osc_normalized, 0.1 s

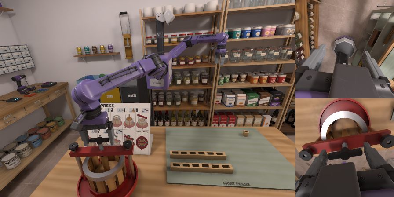R -57 -810 260, 0 0 -100, 97 25 0, 94. L 540 216 370, 1 0 -100, 22 -98 0, 94. Base. Camera 271 -1178 625, -27 88 -40, 96 26 -7

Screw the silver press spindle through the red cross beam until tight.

[0.000, -0.001, 0.004, 0.000, 0.000, 0.295, -1.00, 0.000, 0.000, 0.000, 0.000, 0.000, 0.000, -1.00, 0.000, 0.000, 0.000]
